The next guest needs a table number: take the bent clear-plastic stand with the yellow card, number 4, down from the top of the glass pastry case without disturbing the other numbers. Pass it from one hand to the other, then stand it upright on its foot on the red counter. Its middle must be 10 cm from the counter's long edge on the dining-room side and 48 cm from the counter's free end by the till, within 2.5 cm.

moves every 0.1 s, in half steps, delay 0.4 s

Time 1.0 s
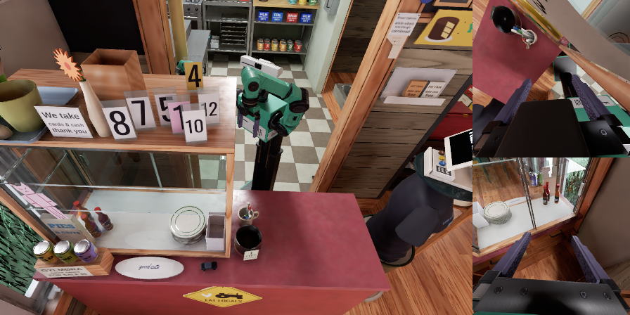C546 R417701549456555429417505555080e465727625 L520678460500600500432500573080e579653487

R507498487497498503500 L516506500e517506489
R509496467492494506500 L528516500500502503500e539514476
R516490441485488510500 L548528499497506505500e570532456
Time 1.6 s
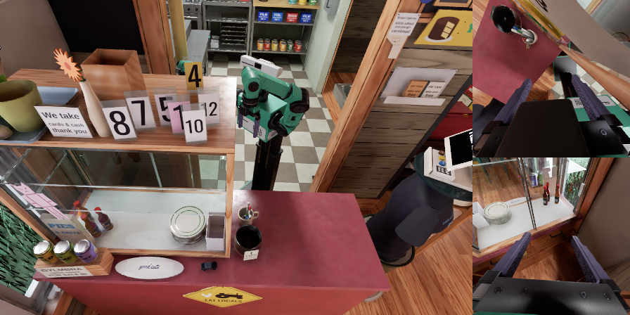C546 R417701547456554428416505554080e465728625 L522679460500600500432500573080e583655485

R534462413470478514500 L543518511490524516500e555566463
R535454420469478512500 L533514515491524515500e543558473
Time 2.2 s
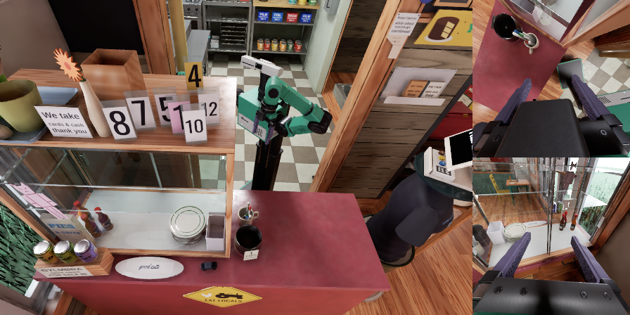C546 R425693520467527410406504535080e462727622 L538688461485598491448499585080e607675470

R557404453472482507500e464500434 L520508512498526517500e520550489
R556404455475484505500 L520508509500526516500e519552492
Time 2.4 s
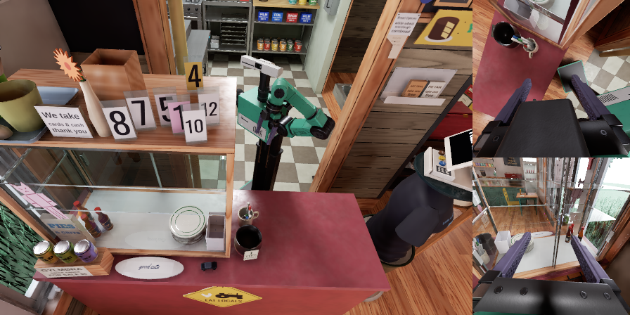C546 R430687512473516405404503528080e460723621 L540689463478597489456500590080e610681468

R554404456480484504500 L520510509500528516500e517548496
R553404457485484504500 L522512508501528514500e517548499
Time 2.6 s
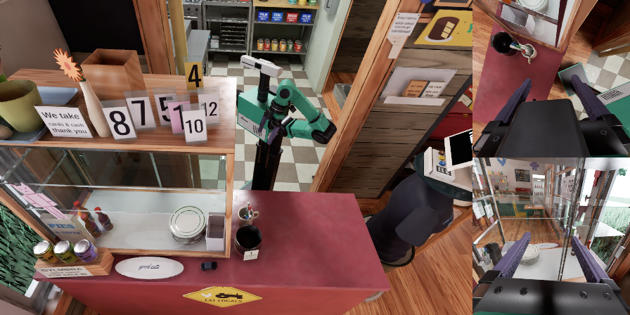C546 R435678506480505402402503521080e457722616 L542690465470595490465499594080e613687466

R550404460490484503500 L522514505502528512500
R548404461491484502500 L523516502503528510500
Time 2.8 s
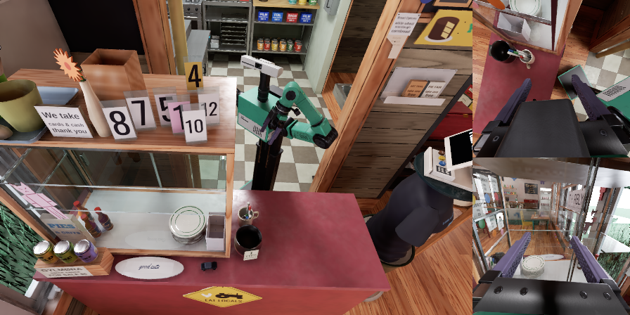C546 R441668501486495401401502514080e453721608 L544691466463593493474497597080e615693465

R543414465494488502500 L518516500504526507500
R536428471497490503500 L517516499504524505500
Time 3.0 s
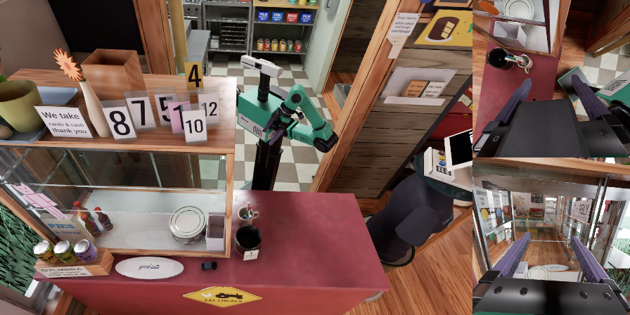C546 R446658495492489401400502508080e450719598 L546692466457590497485496599080e617698465

R523448481498492501500 L513512500503516503500
R515466490 L507506502503510500500
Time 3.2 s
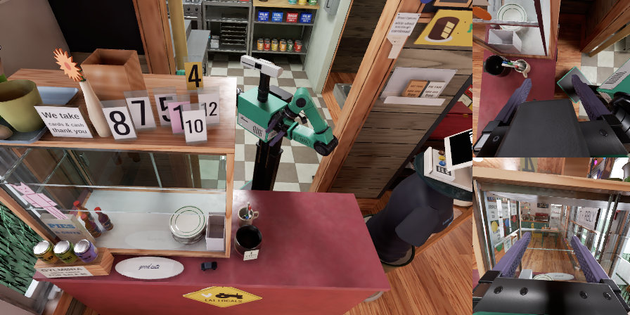C546 R451648491498486401400501502080e448714589 L548694467453588502495495600080e619703466

R507482499 L503502503
hold
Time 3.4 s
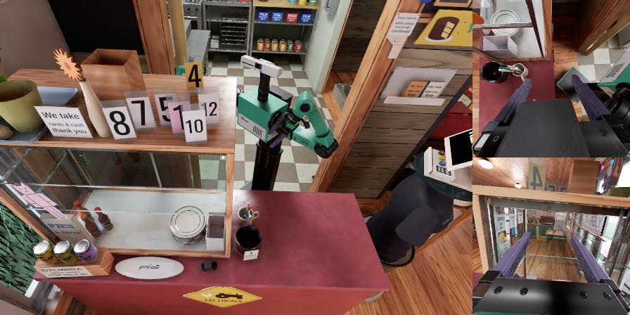C546 R456639487502485401400500498080e448708582 L550696466451587508505494600080e620706466

hold
hold
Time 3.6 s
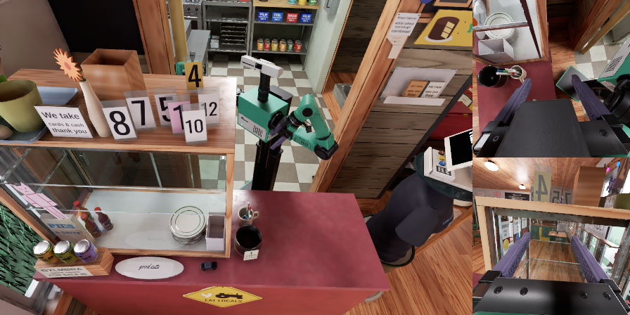C546 R458635484505485401400500495080e449705579 L551698466451586511511493599080e620708466

hold
L501498502
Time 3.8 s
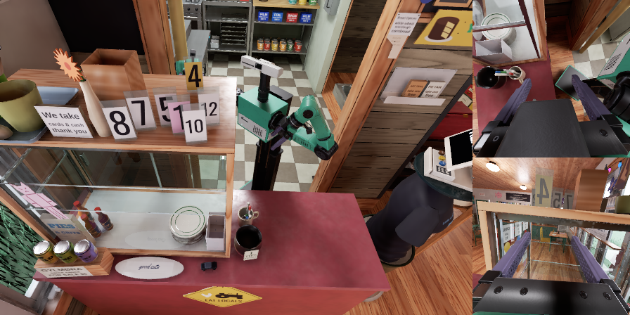C546 R458633484505485401400500495080e449705578 L551698466451586513512492599080e620708466

hold
R502498506 L501496504
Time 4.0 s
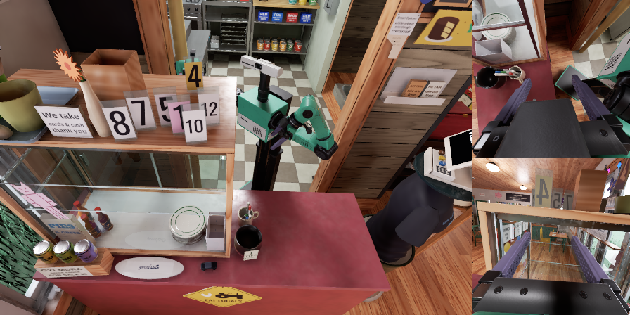C546 R458633484505485401400500495080e449705578 L551698466451586513512492599080e620708466

hold
hold
L503498503
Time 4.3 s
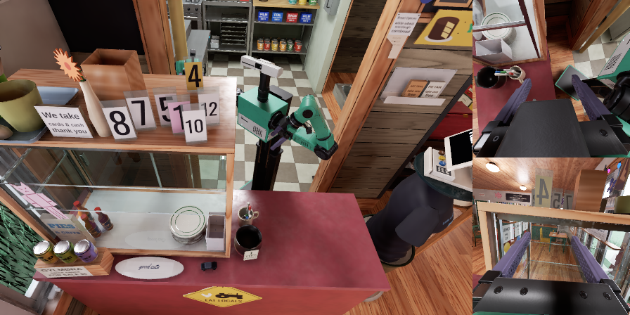C546 R458633484505485401400500495080e449705578 L551698466451586513512492599080e620707466

hold
R503494503 L501496502
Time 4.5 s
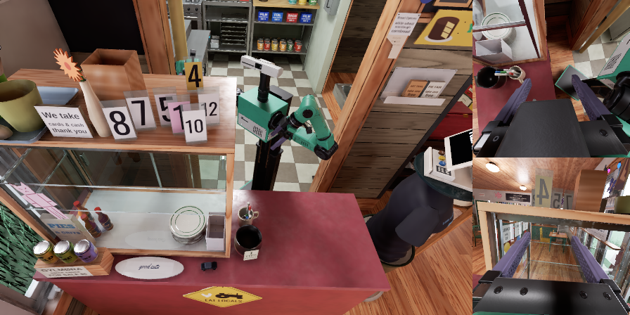C546 R458633484505485401400500495080e449705578 L551697466451586513512492599080e620707466

R503482503e500484497 L501484502e500484500
R501466504e500468500 L501466504e500468500
R501452504e500456497 L501452504e499454498
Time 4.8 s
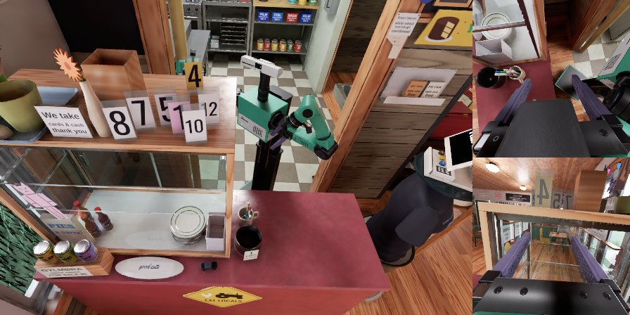C546 R458633484505485401400500495080e449705578 L551697466451586513512492599080e620707466

R501446504e501452494 L501446504e499450498
R501448504e500452497 L503448503e499450498
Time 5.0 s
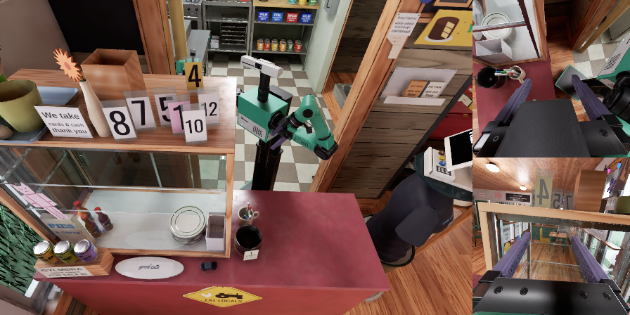C546 R459633484505485401400500495080e449703578 L551697466451586513512492599080e620706466

R500454503e500456500 L501454502e500454500
R501454502e500456500 L500454503e500456500
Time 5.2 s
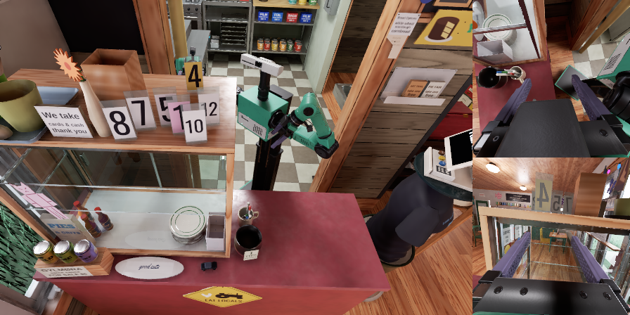C546 R458628484505485401400500495080e449699578 L551692466451586513512492599080e620701466

R503460503e498462501 L500460503e501462502
R501474504e498474504 L501474504e504474502
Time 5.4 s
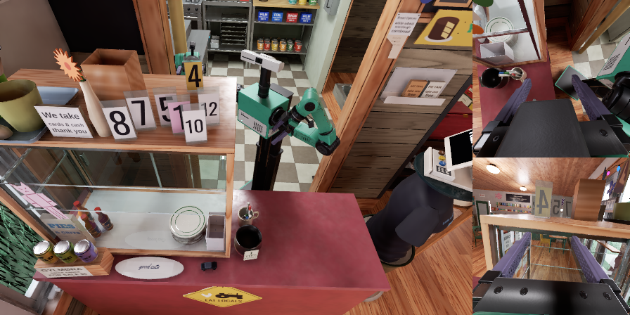C546 R459622484505485401400500495080e449693578 L551686466451586513512492599080e620695466

Re498492504
hold
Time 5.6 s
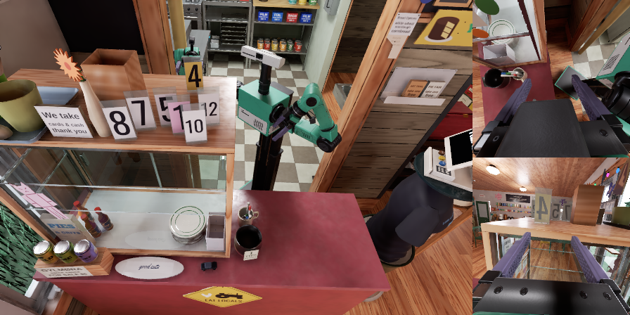C546 R458617484505485401400500495080e449688578 L551682466451586513512492599080e620691466

L501498502
hold
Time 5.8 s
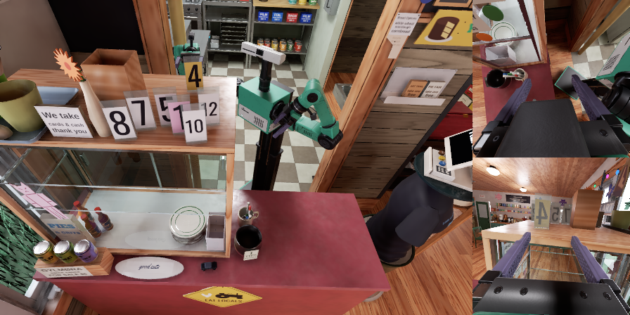C546 R459613484505485401400500495080e449685578 L551678466451586513512492599080e620687466

hold
R506492492501498502500
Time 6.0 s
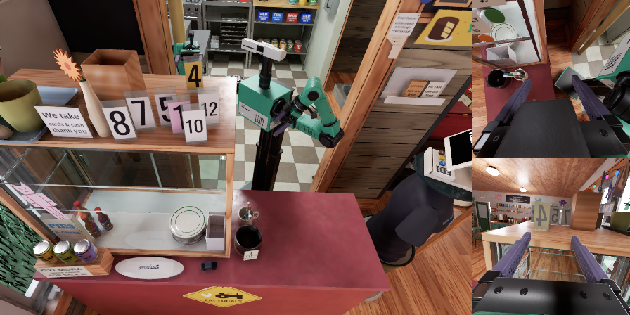C546 R458613485505484401400500495080e448685578 L551677466451586513512492599080e620687466

R512486480506496501500
R520478458511494501500
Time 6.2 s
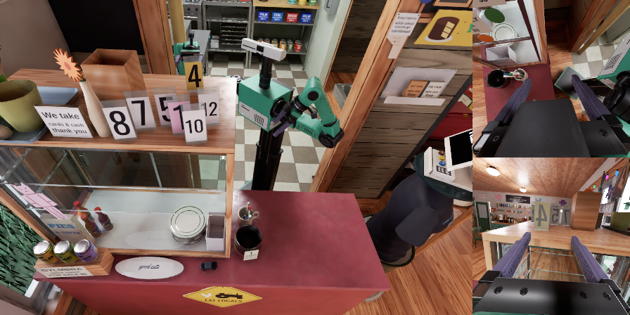C546 R458613484505485401400500495080e449685578 L551677466451586513512492599080e620687466

R525470436514492501500
R529466422517492502500
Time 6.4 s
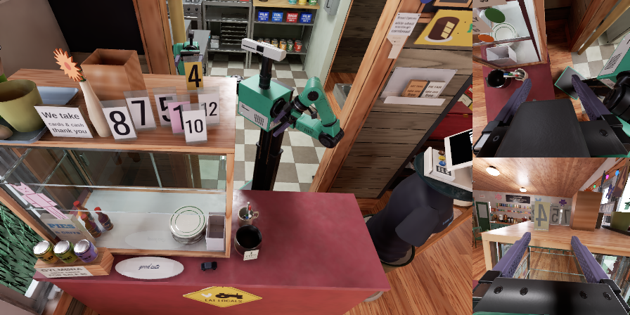C546 R458613484505485401400500495080e449684577 L551677466451586513512492599080e620687466

R531468415517492502500
R529476412511494501500
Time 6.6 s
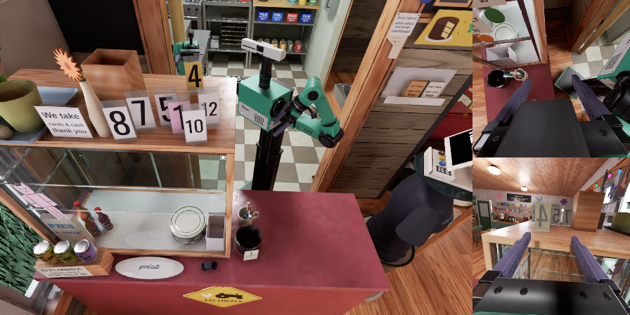C546 R460611481507488401400500493080e450680573 L551677466451587513512492599080e620687466

R523486411506498501500
R515494421
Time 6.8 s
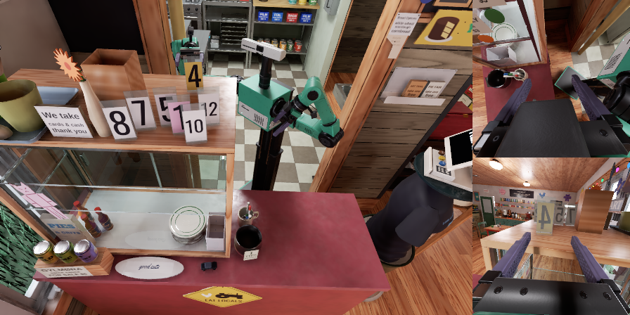C546 R462608473511494401401500489080e454672565 L551677466451587512512492599080e620687466

R510496430
R506498444498502501500
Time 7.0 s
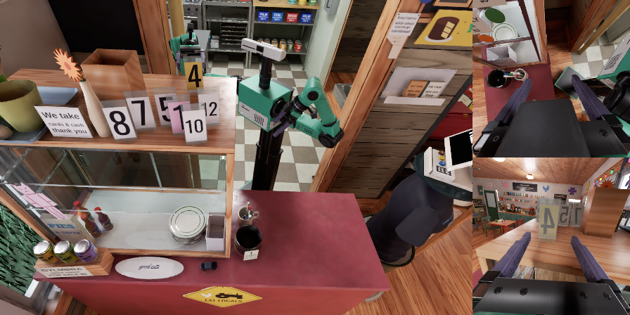C546 R466605463514500401401500486080e460665557 L551677466451587513512492599080e620687466

R504500458
R504498473
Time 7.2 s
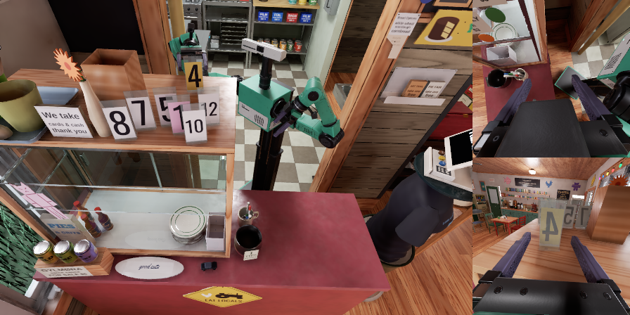C546 R468604453515503401401500485080e466661552 L552677466451586513512492599080e620687466

R501498486
hold
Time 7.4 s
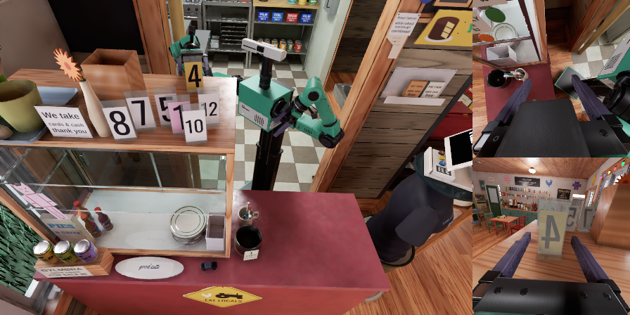C546 R469604445515503401401500485080e472658547 L552677466451586513512492599080e620687466

hold
hold
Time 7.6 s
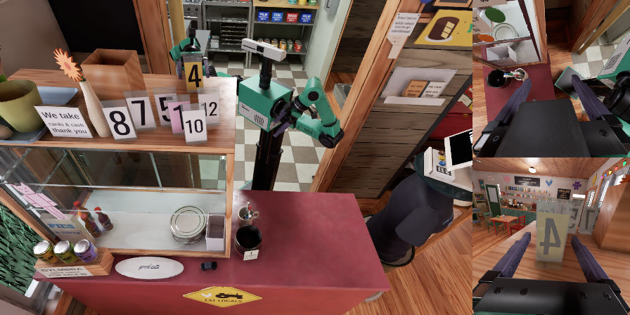C546 R470604441515503401401500485080e476656545 L551677466451586513512492599080e620687466

hold
R501498504
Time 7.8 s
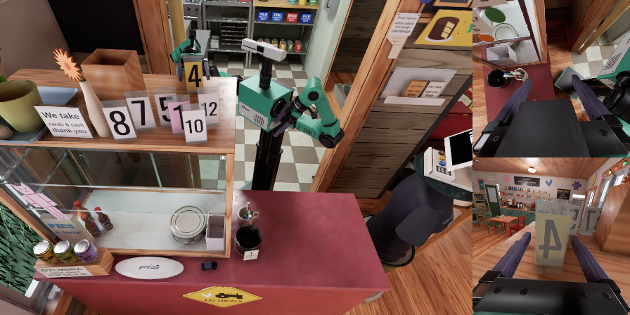C546 R470605439515503401401499485080e477656545 L552677466451586513512492599080e620687466

hold
R503498503500500500460
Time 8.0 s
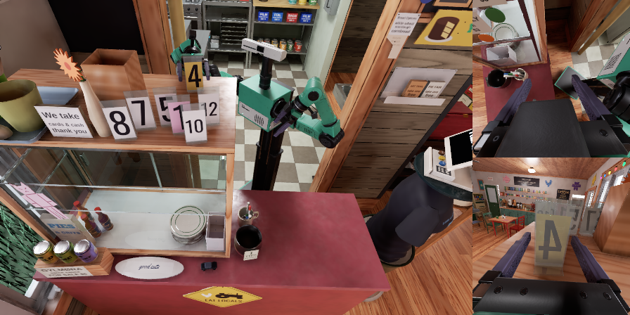C546 R470604439515502401401499485080e477656545 L552677466451586513512492599080e620687466

R501500504500500500460
R501500507500500500460
